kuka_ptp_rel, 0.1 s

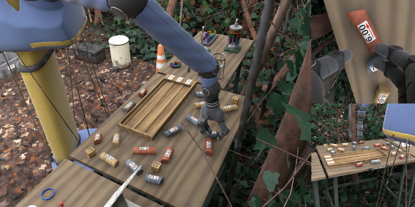R joints 98 42 -146 81 -36 7 -6, 840 -511 71, 13 -2 -99, -74 67 -11, 39, tips 0 -31 176, 15 30 178, -15 30 178. Torso joints 865. Base. Camera 605 -1410 953, -3 79 -61, 100 1 -4

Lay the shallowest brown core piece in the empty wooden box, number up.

PTP_REL {A1 -0.19, A2 1.21, A3 1.10, A4 0.51, A5 -0.96, A6 -0.69, A7 -7.41}
SET_torso({t1 -1.6})
